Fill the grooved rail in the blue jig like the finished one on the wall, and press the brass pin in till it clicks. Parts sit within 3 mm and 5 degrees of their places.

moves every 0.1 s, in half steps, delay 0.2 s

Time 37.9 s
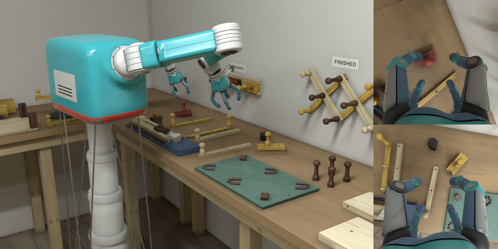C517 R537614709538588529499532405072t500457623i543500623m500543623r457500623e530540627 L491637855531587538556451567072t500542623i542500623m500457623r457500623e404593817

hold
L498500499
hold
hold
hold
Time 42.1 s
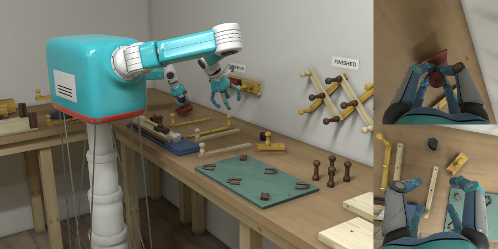C517 R537614709538588529499532405072t500457623i543500623m500543623r457500623e530540627 L491646854532587537557451566012t500510619i511500623m500485621r489500622e403595817

L500430396497530503500
L501450385496532505500
L501464377496534505500m500517490r521499486
L503476373496536505500i478499485r521499486
L503484373499538504500t500497498i478499485r521499486
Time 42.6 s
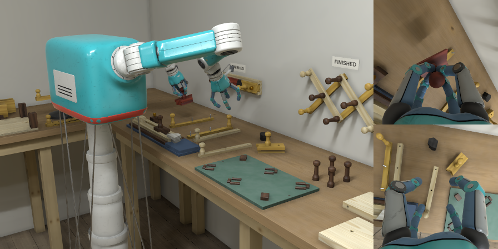C517 R537614709538588529499532405072t500457623i543500623m500543623r457500623e530540627 L491630825538589525575454548012t500510619i511500622m500485621r489500622e399593820

L501488371498540506500i479499485r521499486
L501490373498540506500i479499485r521499486
L503494373498540506500i479499486r521499486
L503496373498540506500i479498486r521498486
L503498373498540506500t500497499i479498486r521498486
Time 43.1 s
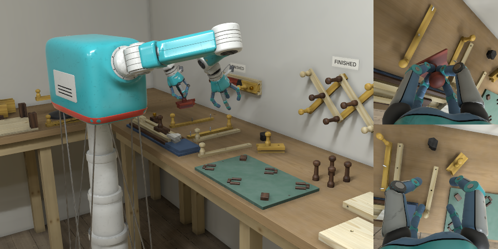C517 R537614709538588529499532405072t500457623i543500623m500543623r457500623e530540627 L492627790540591509589459518012t500510619i511500622m500485620r489500622e406594815

L503500373498540506500i479498486r521498486
L503502373498540506500i479498486r521498486e550510452
L503504373501538504500i479498486r521498486
L503508373501536504500i479498486r521498486
L503512373501534504500i479498486r521498486
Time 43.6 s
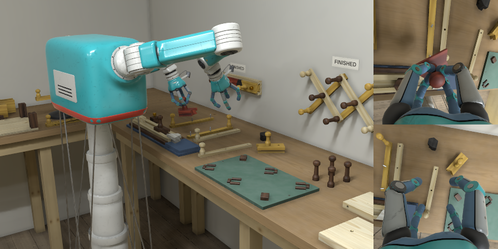C517 R537614709538588529499532405072t500457623i543500623m500543623r457500623e530540627 L493628755536593494592464484012t500510619i511500622m500485620r489500622e419596804

L504520376501532504500i479497486r521497486
L503530380501530504500i479497486r521497486
L498546395501526502500i479497486r521497486
L495556421501520502500i479497486r521497486
R498498499 L487550461499512502500i479497486r521497486
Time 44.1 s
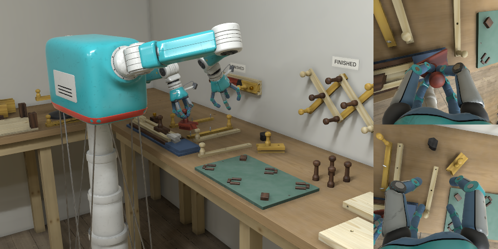C517 R537614709538588529499532405072t500457623i543500623m500543623r457500623e530540627 L493636723529595486584468457012t500510619i511500622m500485620r489500622e431597786

L483534495500506500500i479497486r521497486
L487516509i479497486r521497486
L492504506i479496486r521496486
Li479496486r521496486
Lt500498499i479496486r521496486
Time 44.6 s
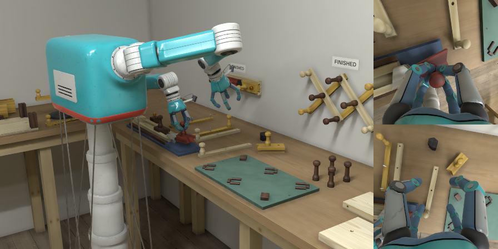C517 R537614709538588529499532405072t500457623i543500623m500543623r457500623e530540627 L490645719527595484582468452012t500510619i511500622m500485620r489500622e430601784

Li479496486m500518490r521496486
Li479496486r521496486
L500498500i479496486r521496486
L500504500501506502500i479496486r521496486
L501508498505512506500i479496486m500518489r521496486
